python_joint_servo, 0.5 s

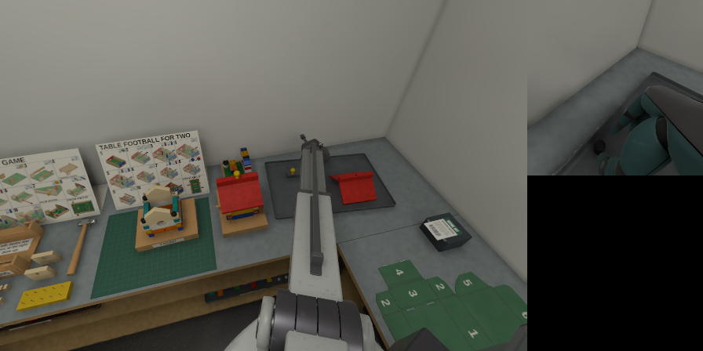R joints 45 74 288 -31 -39 84, 637 -655 45, 40 -8 -91, -22 -98 0, 13, tips 15 25 122, 15 70 123, 6 36 86, -9 31 78, -18 32 70. Torso joints 713. Base. Head -36 46. Camera 19 122 912, 56 -40 -72, -58 -81 0
arm.servo_j([0.792, 1.295, 0.288, -0.545, -0.687, 1.461])
arm.gripper.move(0.013)
arm.move_thumb(0.015, 0.025, 0.122)
arm.move_index(0.015, 0.070, 0.123)
arm.move_middle(0.006, 0.036, 0.086)
arm.move_ring(-0.009, 0.031, 0.078)
arm.move_little(-0.018, 0.032, 0.070)
torso.move(0.713)
base.move(0.000, 0.000, 0.000)
head.move(-0.622, 0.808)

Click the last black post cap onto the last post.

arm.servo_j([0.784, 1.269, 0.307, -0.573, -0.673, 1.504])
arm.gripper.move(0.008)
arm.move_thumb(0.015, 0.030, 0.122)
arm.move_index(0.015, 0.067, 0.123)
arm.move_middle(0.006, 0.036, 0.087)
arm.move_ring(-0.009, 0.031, 0.077)
head.move(-0.620, 0.809)
